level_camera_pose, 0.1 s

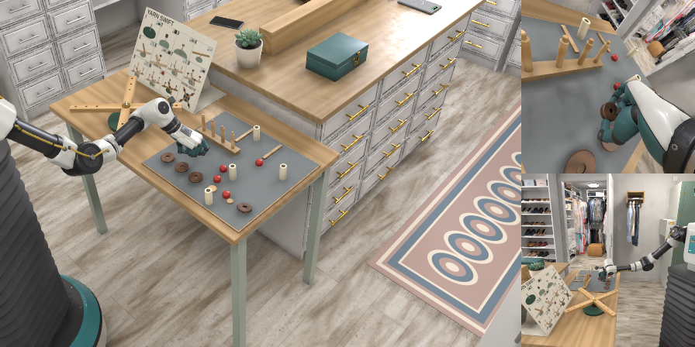R -212 1244 1408, 0 100 0, 99 0 -15, 19, tips 17 23 107, 17 69 108, 6 45 64, -10 41 57, -22 41 51. Base. Camera 2088, 1 69 73, 100 -2 0
R447811602500600500599500485019t500500500i500500500m500500500r500500500l500500500 B500500500

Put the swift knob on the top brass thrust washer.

R439808606500600500600500500004t501508498i501490496r499501499
